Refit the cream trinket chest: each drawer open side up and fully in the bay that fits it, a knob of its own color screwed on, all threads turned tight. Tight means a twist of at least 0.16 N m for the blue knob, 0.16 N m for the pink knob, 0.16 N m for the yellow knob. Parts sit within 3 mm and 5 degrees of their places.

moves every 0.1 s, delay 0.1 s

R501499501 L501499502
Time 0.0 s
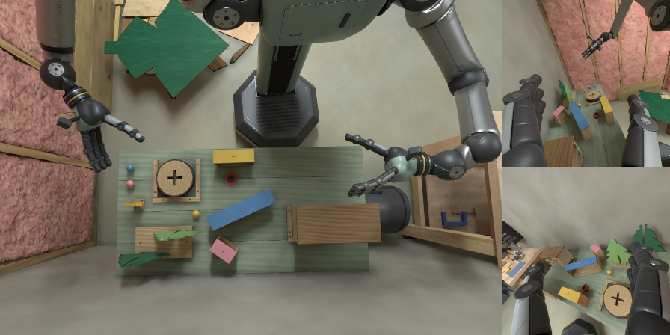C584 R414693279555529422419540458126t500425645i523574647m500574647r477574647e415617369 L566687270400507504506531595126t500576645i523426647m500426647r477426647e663710333

R501497501 L501497501
R501491502e500492499 L501491501e500492499
R501483502e500484499 L501484502e500484500
R501477502e500479500 L502478502e500479499
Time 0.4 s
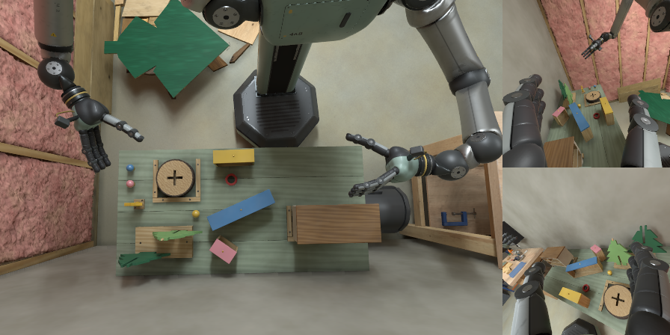C584 R414689279555529422419540458126t500425645i523574647m500574647r477574647e415613369 L566683269400507504506531595126t500576645i523426647m500426647r477426647e663707333

R501473502e502477501 L502473502e499477497
R501474501e501478500 L501475501e499478498
R502479501e499480499 L500480501e499480499
R501479501e499480499 L501480501e500479500
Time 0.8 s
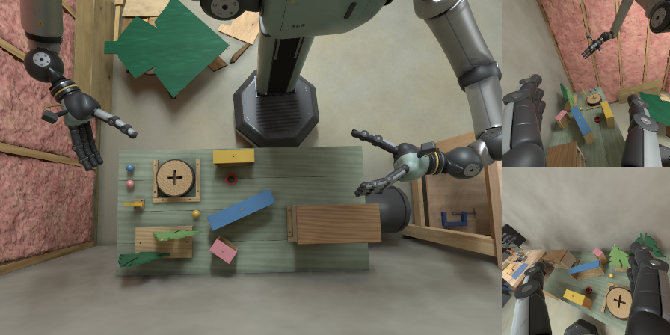C584 R414679279555529422419540457126t500425645i523574647m500574647r477574647e415604370 L566673269400507504506531595126t500576645i523426647m500426647r477426647e663697332

R501478501e500479500 L501478502e500478499
R501478502e500480499 L501478502e500479499
R501479502e500481499 L501479502e500480499
R501481502e499482499 L501481502e500481500
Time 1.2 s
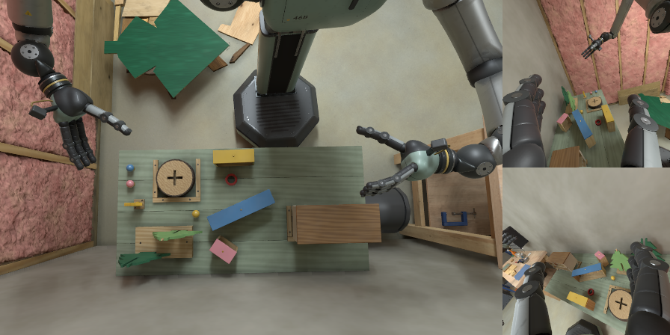C584 R414670279555529422419540458126t500425645i523574647m500574647r477574647e416595370 L566663270400507504506531595126t500576645i523426647m500426647r477426647e663688332

R502482501e498482499 L501483501e499481500
R501486501e497485497 L501487501e499483501
Le500491501
R501499502
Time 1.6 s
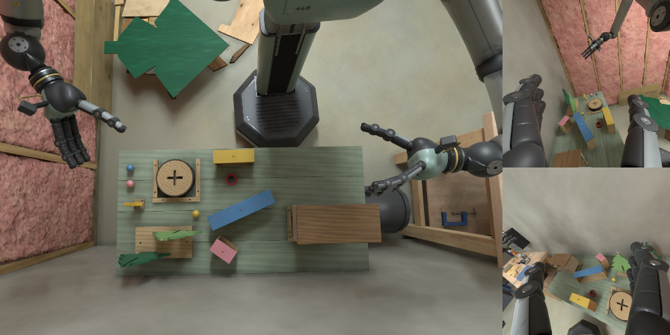C584 R414665279555529422419540458126t500425645i523574647m500574647r477574647e415589369 L566658270400507504506531595126t500576645i523426647m500426647r477426647e663682333

hold
hold
L502498502
B500501501
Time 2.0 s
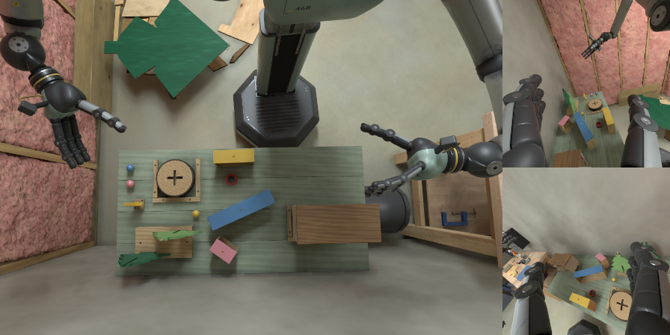C584 R414665279555529422419540458126t500425645i523574647m500574647r477574647e415589369 L566658269400507504506531595126t500576645i523426647m500426647r477426647e663682333

B503508504
B509520512
B514534520
B518545526
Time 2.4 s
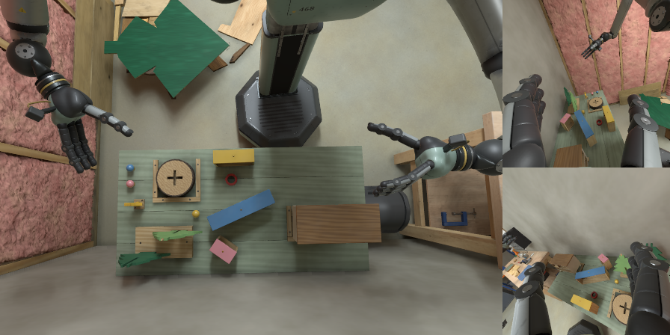C584 R424666273558529424421541455126t500425645i523574647m500574647r477574647e424588362 L576658269400508501503531595126t500576645i523426647m500426647r477426647e674682335

B521552529
B521553531
B520551530
B516542524
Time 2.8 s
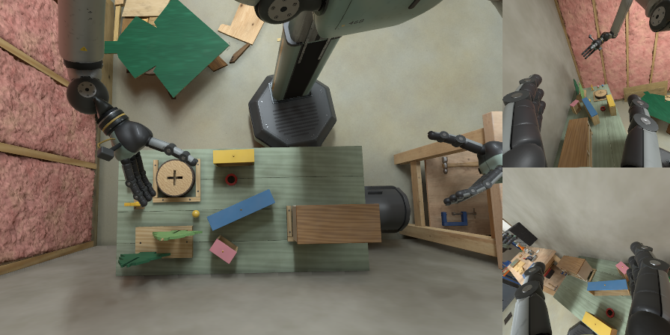C584 R459665257564530429424540449126t500425645i523574647m500574647r477574647e445588349 L611659264400507493495531595126t500576645i523426647m500426647r477426647e695682339

B512530517
B506517510
hold
hold
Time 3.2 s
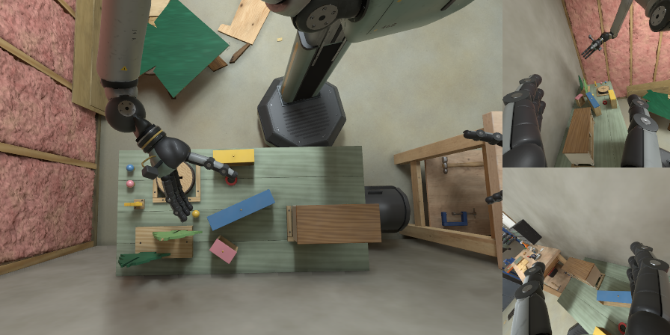C584 R476665251567530432427540445126t500425645i523574647m500574647r477574647e461589340 L628658265401507489491531595126t500576645i523426647m500426647r477426647e712682343

hold
hold
hold
hold
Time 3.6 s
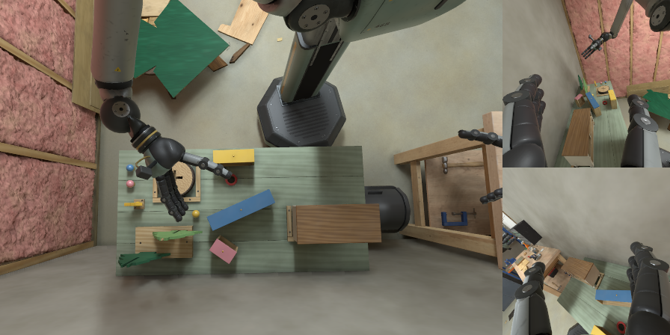C584 R474665250567529432427541445126t500425645i523574647m500574647r477574647e461589340 L626658265401507489491531595126t500576645i523426647m500426647r477426647e712682343

hold
hold
hold
hold
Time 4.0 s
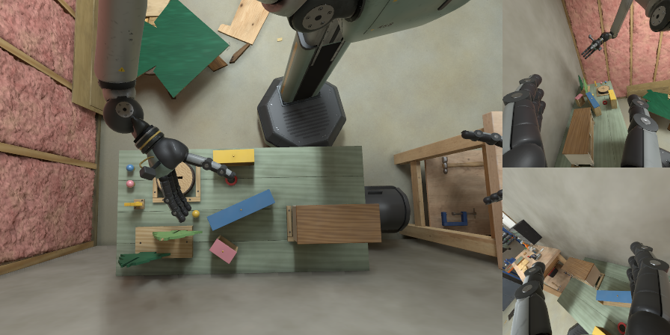C584 R475665251567529432427540445126t500425645i523574647m500574647r477574647e461589340 L626658265401507489491531595126t500576645i523426647m500426647r477426647e712682343

R501502499509505494500
R504506496518512488500
R509513492525518483500
R512519487530523478500t500501500i500499500m500499500r500499500
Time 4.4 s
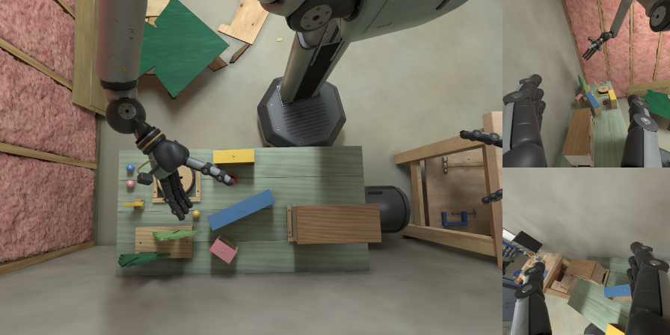C584 R476669248561535429428563469126t500425645i523574647m500574647r477574647e463586339 L626658265401507489491531595126t500576645i523426647m500426647r477426647e712682343

R513523484532527475500t500505500i500495500m500495500r500495500
R512525483531529474500t500508500i500492500m500492500r500492500
R512527484529530473500t500510500i500490500m500490500r500490500e504498489
R511527486527531474500t500510500i500490500m500490500r500490500
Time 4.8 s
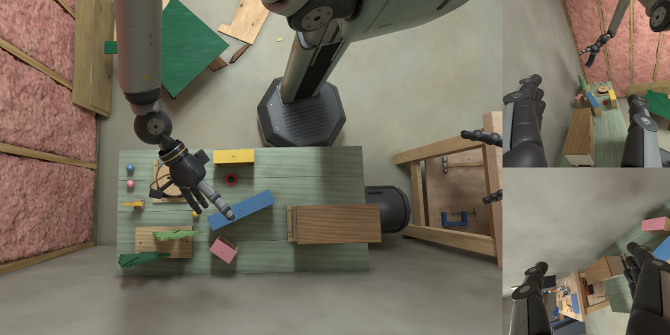C584 R481680240547548426460587531115t500432645i523565647m500565647r477565647e465584336 L626658265401507489491531595126t500576645i523426647m500426647r477426647e712682343

R510528489526532475500t500508500i500489500m500489500r500489500
R508528493525534474500t500507499i500489499m500489499r500489499
R505530498524535475500t500506499i500489499m500489499r500489499
R503531503523536477500t500506500i500489500m500490500r500490500e501504487
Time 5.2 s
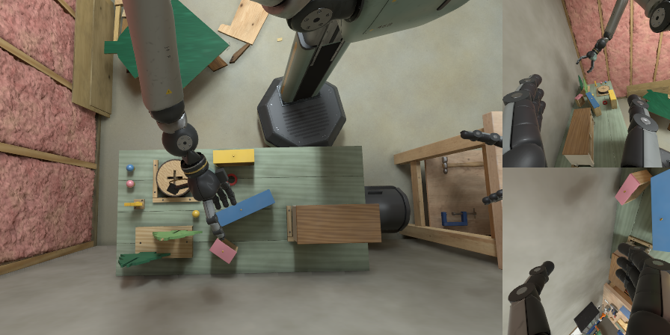C584 R483694236530561427519571568093t500441645i523552646m500552646r477552646e464587332 L626658265401507489491531595126t500576645i523426647m500426647r477426647e712682343

R499532508522538478500t500507499i500494500m500494500r500494500e502503486
R497534514521540479500t500508499i500494500m500494500r500494500
R497534520520541479500t500510500i500495500m500495500r500495500
R498533525518541478500t500510500m500495500r500495500
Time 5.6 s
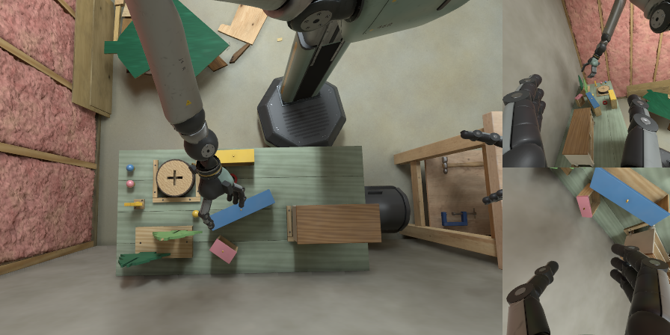C584 R482710242512577437576534556077t500449645i523544646m500544646r477544646e464589328 L626658265401507489491531595126t500576645i523426647m500426647r477426647e712682343

R499531529516541478500t500502500i500497500m500497500r500497500e495510492
R501530533515542478500t500511500i500492500m500492500r500492500e495510492
R502528535515542479500t500499500i500499500m500499500r500499500e494512494
R503527537515543480500t500502500r500501500e493513496
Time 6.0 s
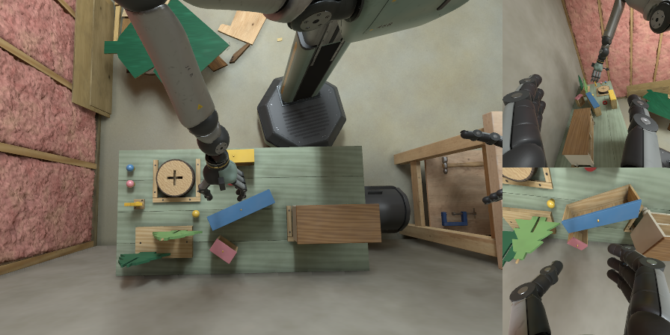C584 R482724256504588452600497501064t500457645i523539646m500539646r477539646e461594325 L626658265401507489491531595126t500576645i523426647m500426647r477426647e712682343

R504526538515543481500t500501500m500503500e493514496
R505526539515543482500t500501500e493515495
R505526539516545485500t500501500e493518493
R505527537517545488500e492522491
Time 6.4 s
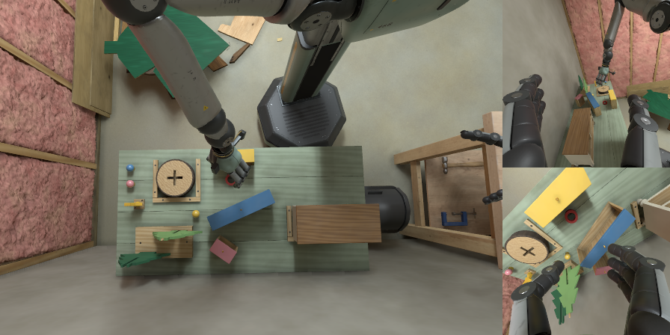C584 R484736272502596471576480438067t500456645i523541646m500541646r477541646e458600324 L626658265401507489491531595126t500576645i523426647m500426647r477426647e712682343

R504529535517545490500
R502530530516543493500
R501528521513535497500
R500525514510528499500
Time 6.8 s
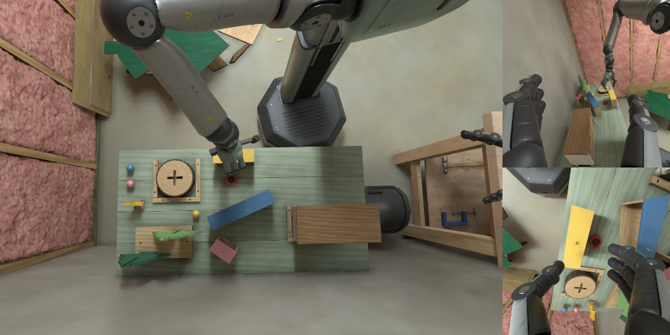C584 R485747284502600492528492404067t500456645i523541646m500541646r477541646e455610321 L626658265401507489491531595126t500576645i523426647m500426647r477426647e712682343

R499519508506519500500
R499512503503510501500
R500506502501505501500
hold
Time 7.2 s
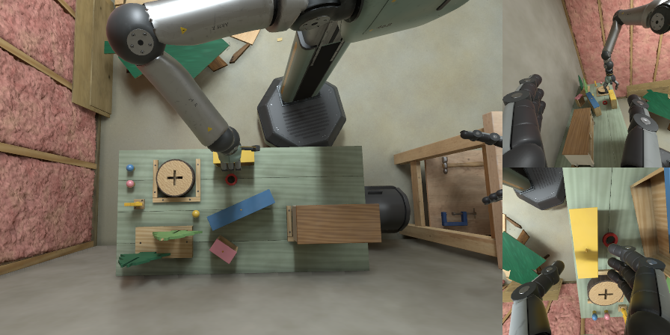C584 R484755287500600500503500400067t500456645i523541646m500541646r477541646e451624320 L626658265401507489491531595126t500576645i523426647m500426647r477426647e712682343

hold
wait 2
R501498501
hold
hold
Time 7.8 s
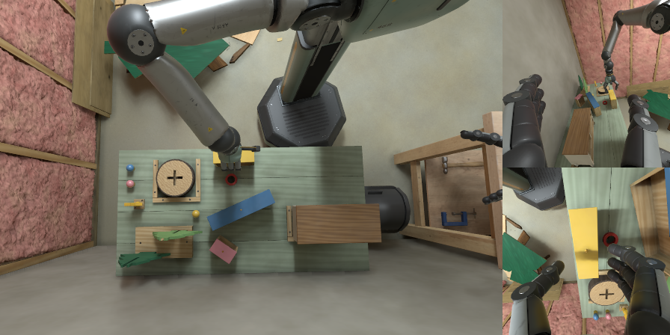C584 R485755287500600500503500400067t500456645i523541646m500541646r477541646e451624320 L626658265401507489491531595126t500576645i523426647m500426647r477426647e712682343

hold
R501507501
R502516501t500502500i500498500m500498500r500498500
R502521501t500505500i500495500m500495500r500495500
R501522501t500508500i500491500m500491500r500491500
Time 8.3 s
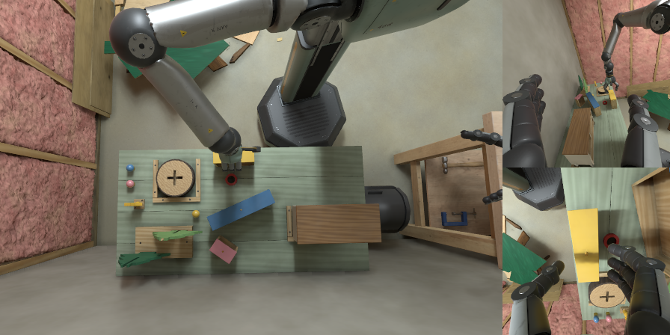C584 R485760287500600500503500400066t500457645i523540646m500541646r477541646e449631321 L626658265401507489491531595126t500576645i523426647m500426647r477426647e712682343

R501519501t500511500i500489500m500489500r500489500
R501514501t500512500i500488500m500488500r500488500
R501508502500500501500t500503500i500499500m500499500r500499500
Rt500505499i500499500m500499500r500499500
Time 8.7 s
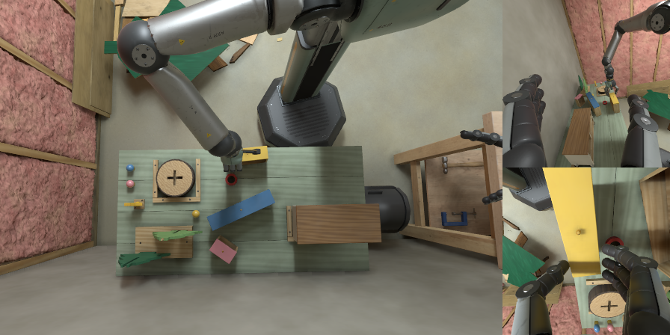C584 R486767287500600500503500400047t500465645i523530647m500530647r477531647e448639323 L626658265401507489491531595126t500576645i523426647m500426647r477426647e712682343

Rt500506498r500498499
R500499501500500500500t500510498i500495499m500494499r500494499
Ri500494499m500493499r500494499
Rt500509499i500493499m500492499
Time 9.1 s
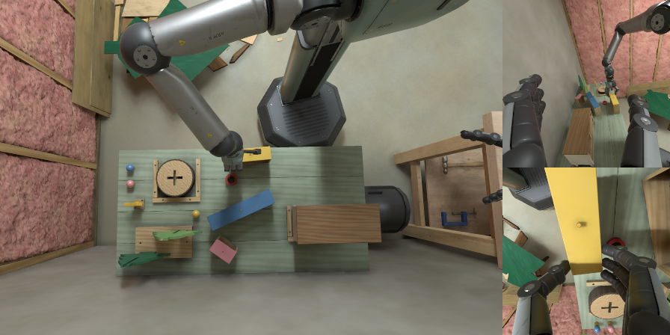C584 R486768287500600500503500400045t500468644i523530647m500531647r477529646e448641323 L626658265401507489491531595126t500576645i523426647m500426647r477426647e712682343

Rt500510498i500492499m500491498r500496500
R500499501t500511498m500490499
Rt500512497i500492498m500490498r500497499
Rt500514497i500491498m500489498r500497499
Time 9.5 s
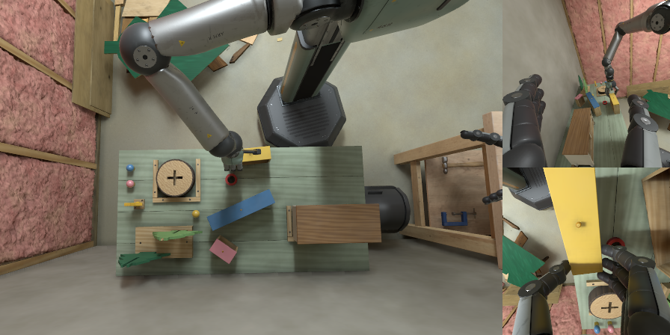C584 R486768287500600500503500400044t500469645i523529647m500530647r477522645e448641323 L626658265401507489491531595126t500576645i523426647m500426647r477426647e712682343

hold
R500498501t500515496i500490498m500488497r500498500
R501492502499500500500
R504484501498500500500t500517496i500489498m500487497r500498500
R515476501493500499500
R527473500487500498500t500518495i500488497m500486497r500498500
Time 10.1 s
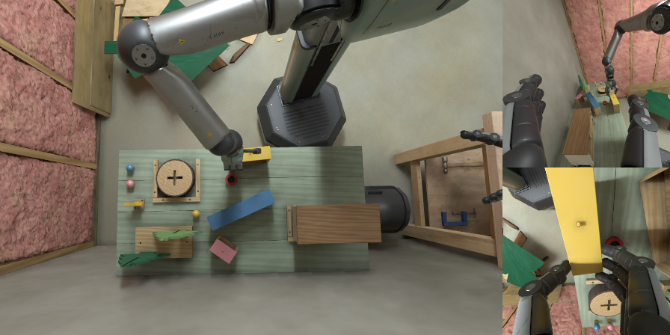C584 R486765287500600499503499400043t500469645i523529647m500530647r477520645e449637322 L626658265401507489491531595126t500576645i523426647m500426647r477426647e712682343

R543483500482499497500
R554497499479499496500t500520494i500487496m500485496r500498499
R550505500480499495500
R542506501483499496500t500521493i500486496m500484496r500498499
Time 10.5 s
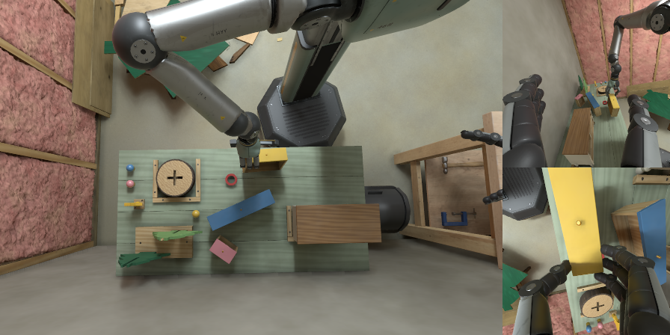C584 R503758285503597474503474403043t500470645i523529647m500531647r477519645e449633322 L627658265401507489491531595126t500576645i523426647m500426647r477426647e712682343

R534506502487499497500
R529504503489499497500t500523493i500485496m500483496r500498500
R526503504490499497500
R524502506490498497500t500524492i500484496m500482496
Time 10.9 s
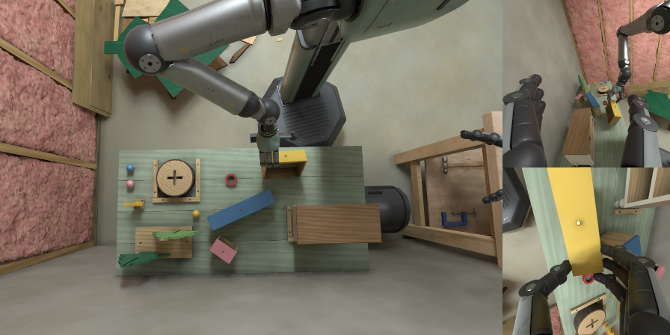C584 R519760285508589455502455411043t500470645i523529647m500531647r477517644e448649327 L626658265401507489491531595126t500576645i523426647m500426647r477426647e712682343

R524501507490498496500
R525501508489498496500e508549534
R528499511487498496500
R532496513485497496500
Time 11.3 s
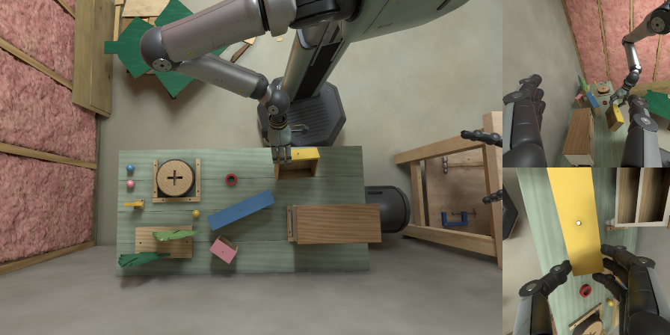C584 R531761288514580442502441419043t500470644i523529647m500531647r477516644e451673342 L626658265401507489491531595126t500576645i523426647m500426647r477426647e712682343

R535490512480498497500
R535483508476499498500
R531476503473502500500
R527470498472505502500i500483495m500480495r500499499
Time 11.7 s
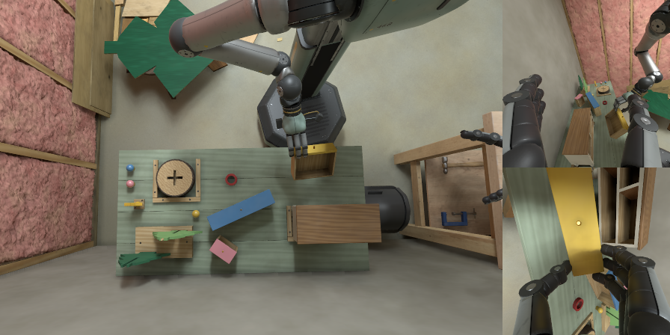C584 R544757291519562424501423437043t500470644i523529647m500531647r477516644e461690358 L626658265401507489491531595126t500576645i523426647m500426647r477426647e712682343

R523469495472507502500e545533542
R519470491472507502500e546526540
R516475488473507501500e544523529
R514482487475507500500
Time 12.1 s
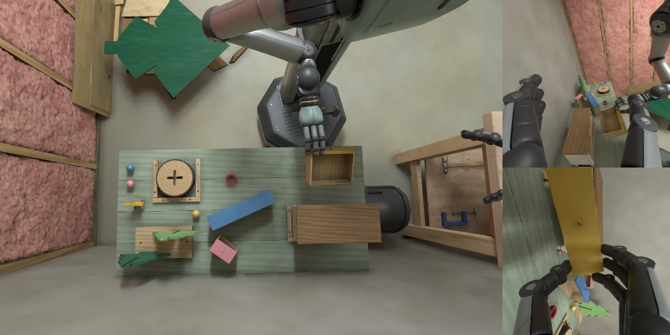C584 R554743288509527404501404473043t500470644i523529647m500531647r477515643e480705377 L627658265401507489491531595126t500576645i523426647m500426647r477426647e712682343

R509494489482504499500
R504503492490501499500
R500503496
hold
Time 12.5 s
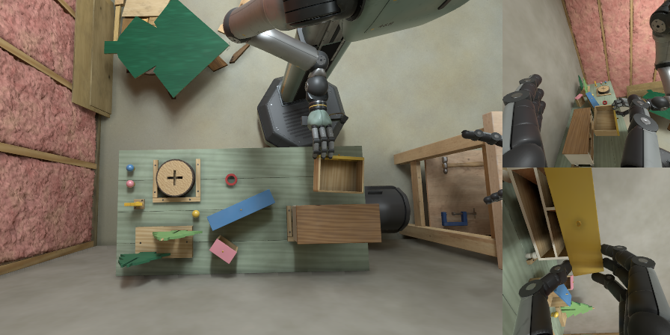C584 R559740282502500400500400500043t500470644i523529647m500531647r477515643e493713379 L627658265401507489491531595126t500576645i523426647m500426647r477426647e712682343

R499499501
hold
hold
hold
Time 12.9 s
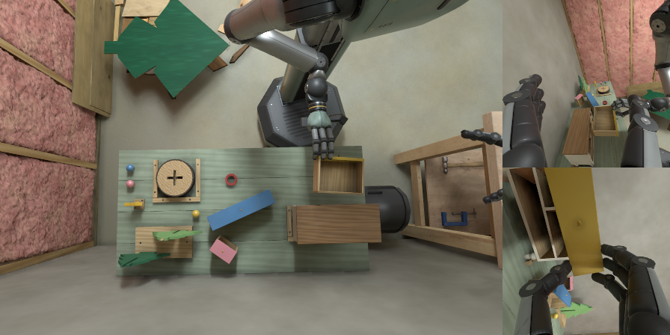C584 R559740282502500400500400500043t500470644i523529647m500531647r477515643e493713379 L627658265401507489491531595126t500576645i523426647m500426647r477426647e712682343

R498500500499501500500
hold
R498500501
hold
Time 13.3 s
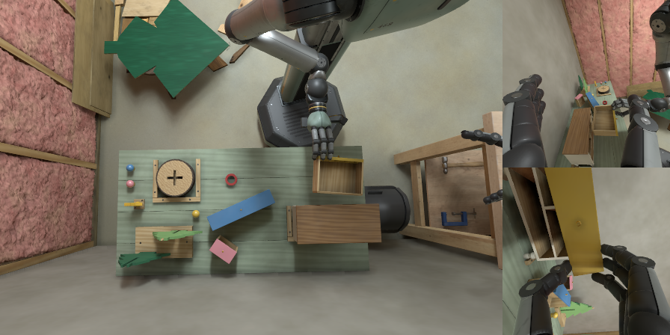C584 R558740282501499400500400501043t500470644i523529647m500531647r477515643e494713379 L627658265401507489491531595126t500576645i523426647m500426647r477426647e712682343

hold
hold
R494508499500498498500
R487517497499496497500
R481526496499494496500
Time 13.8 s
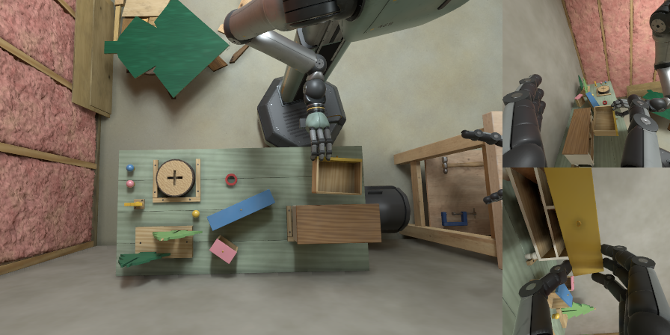C584 R557743282503499400499400501043t500470644i523529647m500531647r477515643e493713378 L627658265401507489491531595126t500576645i523426647m500426647r477426647e712682343

R479532495499492495500
R477533494499492495500
R479531493500493495500
R486521490500496496500
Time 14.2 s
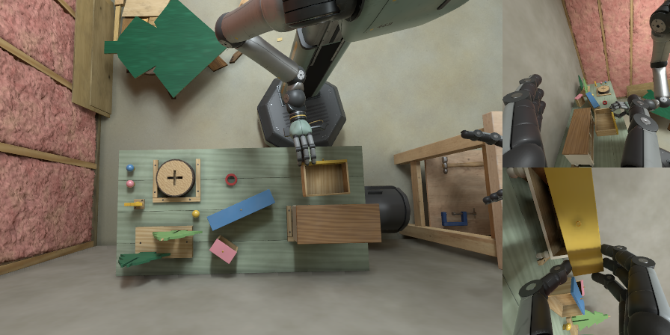C584 R548756279514497401492400502043t500470644i523529647m500531647r477515643e487711375 L627658265401507489491531595126t500576645i523426647m500426647r477426647e712682343

R492511489500498498500
R497504493
hold
R499499501
